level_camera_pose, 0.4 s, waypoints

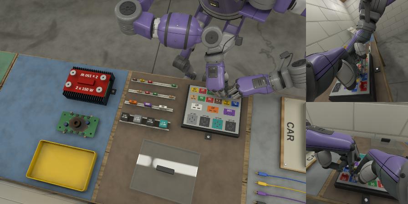R 202 772 339, 45 87 -18, -34 -2 -94, 0, tips 15 39 124, 17 54 125, 6 44 64, -10 43 55. L 220 756 335, -34 94 5, 93 34 12, 0, tips 21 -44 81, 18 -48 125, 6 -43 74, -10 -40 66. Base. Camera 827, -9 92 38, 100 9 0
R550693335545587482466498406000t500500500i500500500m500500500r500500500 L555689334466594505593534512000t500500500i500500500m500500500r500500500 B500500500

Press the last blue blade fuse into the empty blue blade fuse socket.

R550694335545587482466498406000t502510496i501490496r500499501 L555693334465594505593534512000i499499500m500500499
